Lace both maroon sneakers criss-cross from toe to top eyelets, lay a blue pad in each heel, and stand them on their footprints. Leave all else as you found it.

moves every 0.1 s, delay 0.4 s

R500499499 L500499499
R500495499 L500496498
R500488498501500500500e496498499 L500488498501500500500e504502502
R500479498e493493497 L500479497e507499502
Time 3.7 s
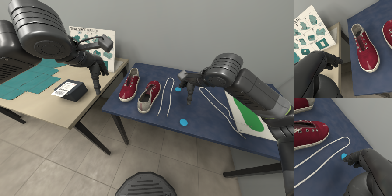C548 R549588336500600500493500600096t515488623i521606624m504606625r487607622l472604602e617572282 L457564327500600500507500400096t515512623i521394624m504394625r487393622l472396602e389542274 E497538

R500472498e491487496 L500472497e509494501
R500469498e490483497 L500469498e509490501
R499472499e492482497 L500472499e509488500
R499477500e494482496 L500477500e506487498
R500480500e495483495 L499481500e505487497
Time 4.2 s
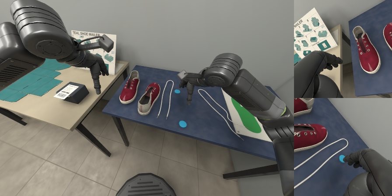C547 R549587338499600501493499600096t515488623i521606624m504606625r487607622l472604602e616576284 L457564329500600501507501400096t515512623i521394624m504394625r487393622l472396602e390547277 E497538

R500478499e495483495 L500479500e506487498
R500478499e494484496 L500478500e507488498
R499480500e493485496 L500479500e507490499
R499484500e493487495 L500484500e507493499
R500491500499500500500e494494495 L500492500499500500500e506499499
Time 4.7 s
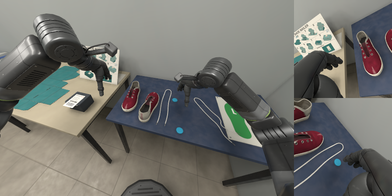C544 R548589346499600500493499600096t515488623i521606624m504606625r487607622l472604602e611581290 L456565337500600500507500400096t515512623i521394624m504394625r487393622l472396602e393555284 E497538

R500498499e496500497 Le505504501
hold
L499499499
hold
hold
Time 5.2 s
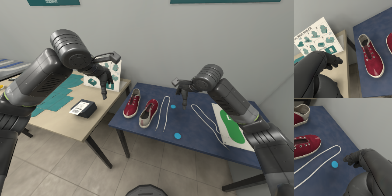C541 R548593351499600500493500600096t515488623i521606624m504606625r487607622l472604602e608586293 L456570343500600500507500400096t515512623i521394624m504394625r487393622l472396602e396562289 E497538

B501500498
B508503489
B519507474
B532511457
L498502505 B542514444
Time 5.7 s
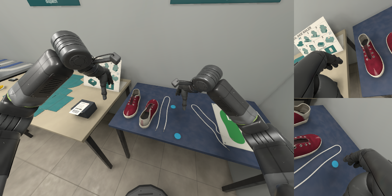C541 R548594351499600500493500600096t515488623i521606624m504606625r487607622l472604602e608586292 L455570343500600500507500400096t515512623i521394624m504394625r487393622l472396602e397563289 E497538

B547516437
B548516435
B546514437
B539512446
B528509461
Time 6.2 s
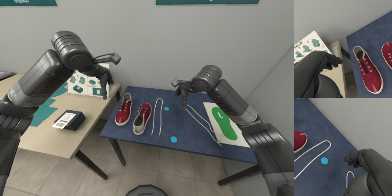C541 R548594352500600500493500600096t515488623i521606624m504606625r487607622l472604602e607587293 L455570343500600500507500400096t515512623i521394624m504394625r487393622l472396602e396563285 E497538

B516506477
hold
hold
hold
hold
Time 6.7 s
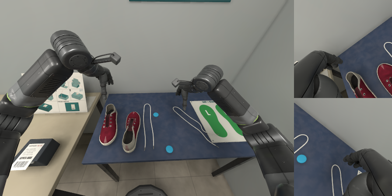C542 R548594350499600499493501600096t515488623i521606624m504606625r487607622l472604602e608586290 L456570342500600499507499400096t515512623i521394624m504394625r487393622l472396602e397563286 E497538

hold
hold
hold
hold
hold
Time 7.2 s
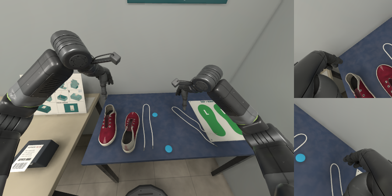C541 R548593352499600500493500600096t515488623i521606624m504606625r487607622l472604602e607586293 L455569343500600500507500400096t515512623i521394624m504394625r487393622l472396602e397563290 E497538

hold
hold
E502505
E507519
E512533
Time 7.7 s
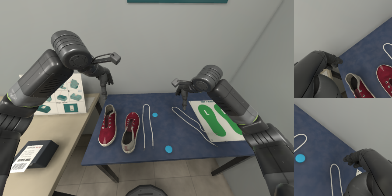C541 R548593351499600500493500600096t515488623i521606624m504606625r487607622l472604602e608586292 L456569342500600500507500400096t515512623i521394624m504394625r487393622l472396602e397563289 E497538

E512534
hold
hold
hold
hold
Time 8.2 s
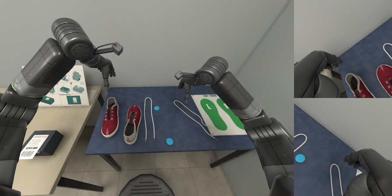C546 R552592351499600500496500600096t515488623i521606624m504606625r487607622l472604602e609585290 L459568345500600500504500400096t515512623i521394624m504394625r487393622l472396602e399561293 E499543

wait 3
R500501498500496501500 L498504498500504499500
R500503497499492502500 L496509497499508498500e488504491
R500506496499488502500 L494516497498512497500e481508485
R499508495498484503500 L492519497498516497500e481513483
R499509495498481504500 L491523496498519496500e481518480
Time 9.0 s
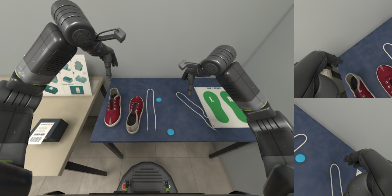C549 R554591350499600500498500600096t515488623i521606624m504606625r487607622l472604602e611583288 L461567346500600500502500400096t515512623i521394624m504394625r487393622l472396602e400560296 E500546

R500510495497480504500 L491525496498520496500
R500510495497480504500 L492525496498520496500
R500511494497481504500 L492525496498519496500
R500511494498481504500 L491525496497519495500
R500510495498481504500 L491525496497519495500
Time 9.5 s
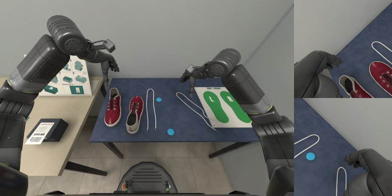C549 R554594349496600496476503597096t515488623i521606624m504606625r487607622l472604602e614585284 L459575345504600496480497402096t515512623i521394624m504394625r487393622l472396602e392565289 E500546

R500510495498480505500 L491525496498520496500
R499510495497480505500 L492524497498520496500
R500510494497480504500 L492524497498520496500
R500510495498481504500 L492525497497520496500
R499510495498481504500 L491525496498519496500
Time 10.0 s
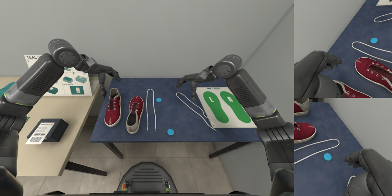C549 R554600346491599489444504583096t515488623i521606624m504606625r487607622l472604602e617588280 L455588343509599489448496415096t515512623i521394624m504394625r487393622l472396602e386574280 E500546

R499510495498481504500 L492524496498519496500
R499508495498483503500 L493520496498516497500
R500506496498487502500 L495515497498513497500
R500504497499491502500 L497510498499509498500
R500502498499495501500 L498507499500506499500
